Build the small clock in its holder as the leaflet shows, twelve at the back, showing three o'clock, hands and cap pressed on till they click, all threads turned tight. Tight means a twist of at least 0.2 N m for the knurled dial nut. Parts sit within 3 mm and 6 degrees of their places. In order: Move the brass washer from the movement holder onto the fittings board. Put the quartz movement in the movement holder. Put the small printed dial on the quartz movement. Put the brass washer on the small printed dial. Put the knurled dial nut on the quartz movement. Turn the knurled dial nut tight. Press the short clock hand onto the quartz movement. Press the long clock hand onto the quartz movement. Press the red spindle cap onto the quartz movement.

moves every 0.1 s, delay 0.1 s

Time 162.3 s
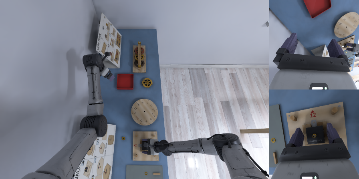C569 R517734231431572501501500600071e605641237 L455671342517598508578491438094e453642259 E500569

R505471509499512497500 L521535473500519502500
R508466513499518495500 L523541470501522502500
R510464517498525494500 L524544468501523502500
R512467520498529493500 L524544468501523502500
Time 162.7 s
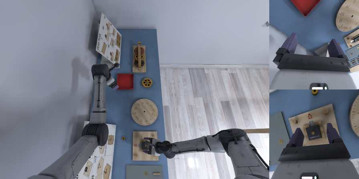C569 R519722234435575511518500598071e610635241 L463684332516599504559493420094e454648249 E500569

R513474522497531492500 L525544468501523502500e497511475
R513481522496531493500 L524545469501523502500
R513490521495531494500 L523545469501523502500
R514497521495532494500 L524544469502523501500
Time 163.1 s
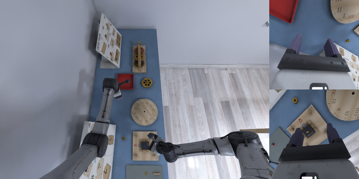C569 R524711243453582532557501582071e616632238 L473703319514599500529496404070e453653238 E500569

R514501520494532494500 L524543469502523501500
R513501519494531495500 L522542470502521501500
R514500520493531496500 L519537476502518501500
R514500519493531497500 L515530482501514501500
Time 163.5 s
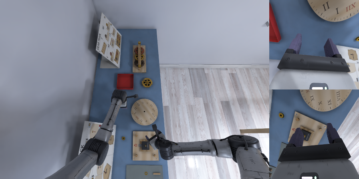C569 R531710252480589541590501543071e614635234 L484724304511599498493499400070e454655231 E500569

R513501519492531498500 L509519490501509500500
R513501518492531498500 L504510495
R513501518492531499500 L501504498500501500500
R513500517492531500500
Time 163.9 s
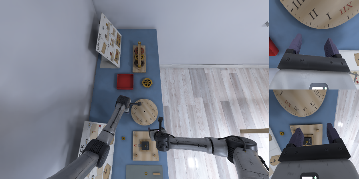C569 R536711259498593536600501504071e613637234 L487731301510599498482500402070e455655230 E500569

R513500517492531502500
R512501517492532502500
R512501517492531503500
R511500517493531504500 L500500500
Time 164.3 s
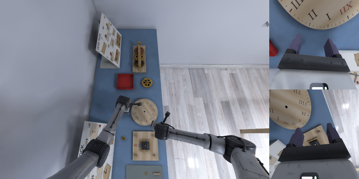C569 R542711266510597522591500459071e611638233 L487731300510599498482500402070e455655230 E500569

R511500517494531505500
R510500517494531506500
R510501517495531506500
R510504518496531506500
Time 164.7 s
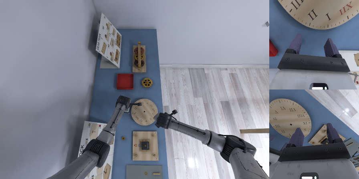C569 R546711273509599508564500423071e610639233 L487731300510599498482500402070e455655230 E500569

R510511518497531507500
R509518519497531508500
R510527518498531508500
R509533518500529508500
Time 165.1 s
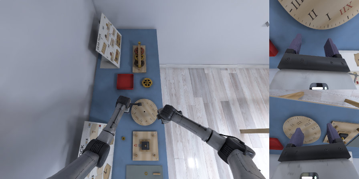C569 R550715281501600500524500403071e608641231 L488731300510599498482500402070e455655230 E500569

R507532514500524506500
R505527511501519505500
R504518508501512503500
R502511503501506501500
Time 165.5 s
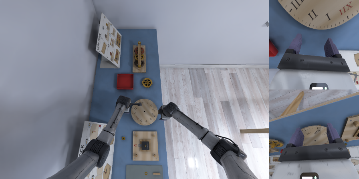C569 R554729288490600501485500401071e602645229 L487731300510599498482500402070e455655230 E500569

R501504501
R500501500500500500500
R500500500
hold
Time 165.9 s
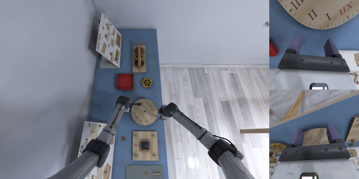C569 R554731288490599502482500402071e601646229 L487731300510599498482500402070e455655230 E500569

R499501500
R499503500 L501503500
R499506501 L501507500
R499512501 L502512500
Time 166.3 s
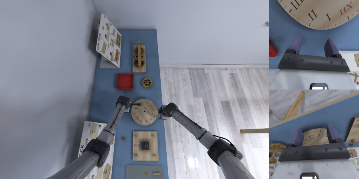C569 R554732288490599502482500402071e600646230 L488732300510599498482500402070e455655231 E500569

R498516500 L503516500
R497517500 L504517500
R497515501 L503515499
R497512501 L503511500
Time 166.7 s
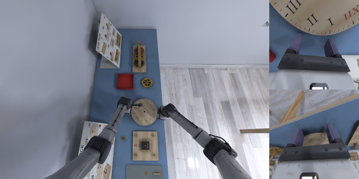C569 R553738288490599501482500402071e596647231 L489738300510599498482500402070e457653234 E500569

R495507501 L505507499
R494503501 L507503499
R493501502 L508501499
R494500501 L506500499
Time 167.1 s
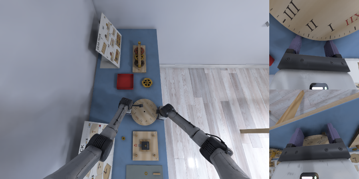C569 R551741289490600502482500402071e593649232 L491741300510600498482500402070e459652237 E500569

R494500500 L506500499
R493500500
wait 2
R493497500 L506497499
R493494498 L506494498500500498500
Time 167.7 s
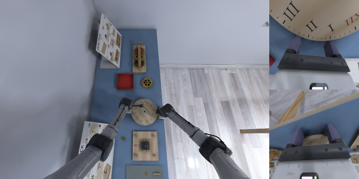C569 R551741289491600501482500402071e592649232 L491741300509600498482500402070e459652237 E500569

R493488489501502502500 L507488493500502498500
R492482477501505502500 L507482487500505499500e493508477
R491478460500509502500 L509477476500509499500e490510469
R490475446500512502500 L509475469500512498500
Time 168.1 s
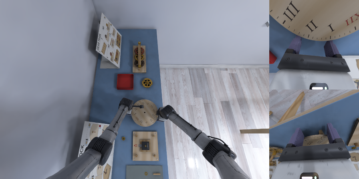C569 R551737284491600503478501402071e597648227 L491737297509600498478500402070e458654231 E500569

R489475437500514502500 L511476463500514498500
R488477433500515502500 L512479460500516498500
R486483433500516502500 L513484459499516498500
R485488433500516502500 L513490458499516498500
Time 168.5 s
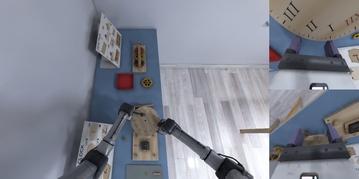C569 R549727260492600504459501409071e606646207 L493727284508600497459500409070e452658217 E500569

R485494434501515502500 L514495457499516499500
R485497435501515502500 L516499457499516499500
R485498438501515502500 L516500457499516498500e492500476
R484499443501514502500 L515501458499514498500e492499478
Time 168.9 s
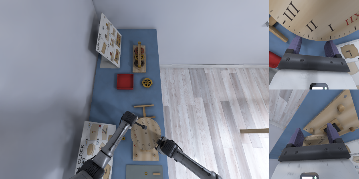C569 R545725231494600506438501421071e606643183 L497724268507600494438500421070e449658205 E500569

R486501454501511502500 L513503464499512499500e495499482
R489504467501508502500 L512506472499509499500e498499487
R492507484501504502500 L509508483499505498500
R493509495 L506510490
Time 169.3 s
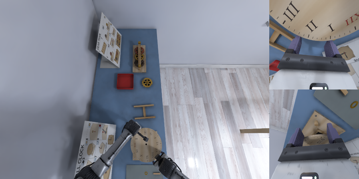C569 R541726210495600507425501434071e601638167 L500726255506600493425500434070e446658199 E500569

R495510502501500501500 L505511494
R496510504 L505511495
R496509504 L505510495
R495508504 L504509495
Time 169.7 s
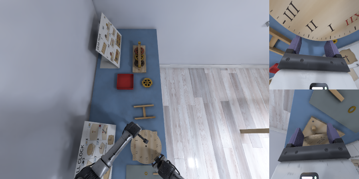C569 R541731208495600507424501435071e599640166 L501731254506600493424500435070e446658199 E500569

R496505504 L505506496
R496503504 L505504496
hold
hold
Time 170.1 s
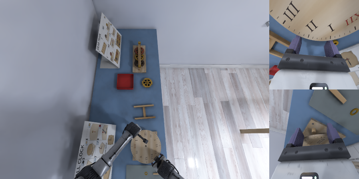C569 R541733208495600507424501435071e598640166 L501733254506600493424500435070e447658200 E500569

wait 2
R496499505
R496501505 L504502496
R496502505 L504504496
R496505504 L505506495
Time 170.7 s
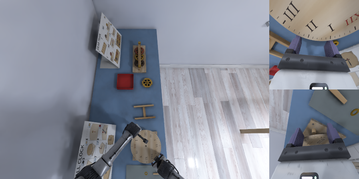C569 R541734208495600507424501435071e598640166 L501734254506600493424500435070e447658200 E500569

R496507504 L505507495
R495507504 L505508496
R495507505 L504508496
R495505505 L504506496
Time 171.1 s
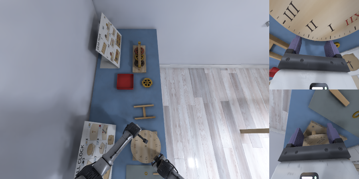C569 R541737208495600507424501435071e596641167 L501737254506600493424500435070e448658201 E500569

R496503504 L504504495
L505502495
hold
hold
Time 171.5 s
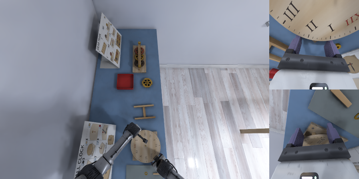C569 R540739208495600507424501435071e596642168 L501739254506600493424500435070e448658202 E500569

R497500503 L503500497
R498500501 L502500499
R501499499 L500499501
R503497496 L497497504
R504496495 L496496504
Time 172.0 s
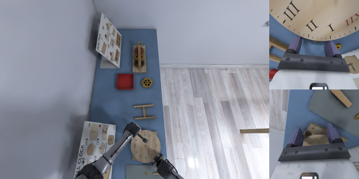C569 R541739208494599508424501435071e596642167 L501738254507599492424500435070e448658202 E500569

R503496496 L496496503
R502497498 L498497502
L499499501
hold
